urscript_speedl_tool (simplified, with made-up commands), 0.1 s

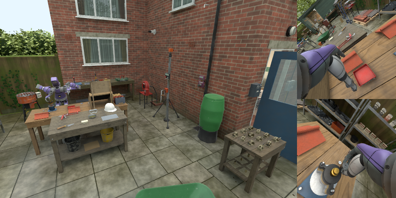R -2151 1123 2920, 0 100 1, -82 0 -57, 19, tips 16 30 124, 24 64 125, 6 64 125, -10 40 64. L -1779 1000 3088, 0 100 0, -41 0 91, 72, tips 15 12 123, 15 -106 124, 6 -44 74, -10 -40 66. Base. Camera 2097, 0 34 94, 100 -1 0

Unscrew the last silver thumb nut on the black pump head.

right: speedl(in_tool([0.002, -0.003, 0.000, 0.02, 0.02, -1.99]), a=5)
right: rq_move(246)
right: set_thumb([0.000, 0.000, 0.000])
right: set_index([0.000, -0.011, -0.002])
right: set_middle([0.000, 0.000, 0.000])
right: set_ring([0.000, 0.001, -0.018])
left: speedl(in_tool([0.000, 0.000, 0.000, 0.00, 0.00, 0.00]), a=5)
left: rq_move(64)
left: set_thumb([0.000, 0.000, 0.000])
left: set_index([0.000, 0.000, 0.000])
left: set_middle([0.000, 0.000, 0.000])
left: set_ring([0.000, 0.000, 0.000])
set_base([0.000, 0.000, 0.00])
